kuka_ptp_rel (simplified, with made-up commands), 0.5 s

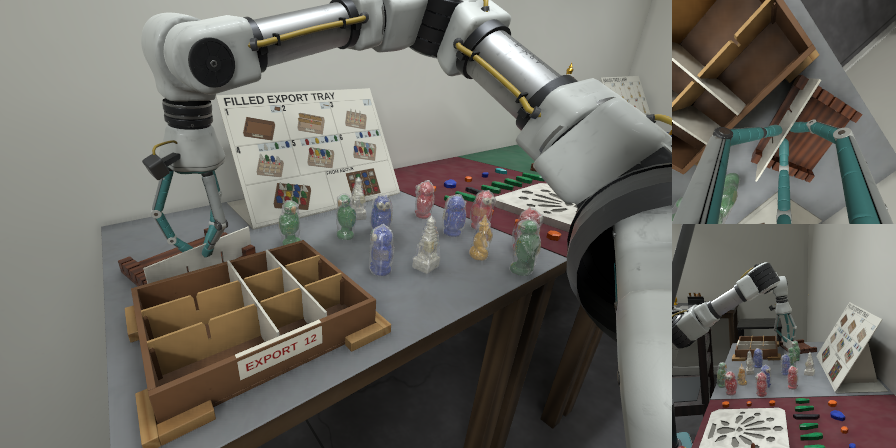R joints 146 26 -113 107 111 -75 78, 663 -48 52, 15 -1 -99, 99 -8 15, 15, tips 0 -10 197, 14 8 200, -14 8 200. Torso joints 127. Base. Camera 197 229 320, 53 -74 -41, -81 -58 -1

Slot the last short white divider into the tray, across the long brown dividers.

GRIP(9.9)
SET_thumb({thumb_x 0.0, thumb_y 12.1, thumb_z -3.1})
SET_index({index_x -0.3, index_y -0.9, index_z -0.4})
